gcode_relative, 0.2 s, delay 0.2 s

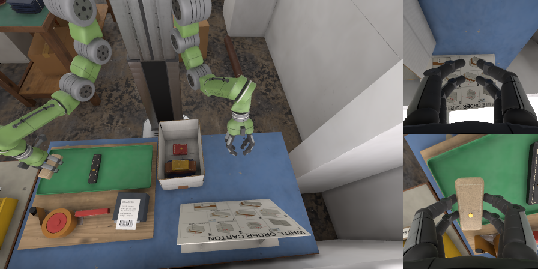R 463 -447 881, 0 0 -100, 28 96 0, 43, tips 18 -30 146, 18 29 146, -18 29 146, -18 -29 146. L 499 370 1033, 44 10 -89, -1 99 10, 20, tips 18 18 147, 18 -18 146, -18 -18 146, -18 18 146. Base. Camera 786 160 1713, -47 8 -88, 8 100 5

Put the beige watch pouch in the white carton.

T1 G91 G1 X3.3 Y56.1 Z22.0 A0.3 B0.0 C-7.2 S27.7
T2 G91 G1 X0.0 Y0.6 Z-0.2 A0.0 B0.0 C0.0 S20.0
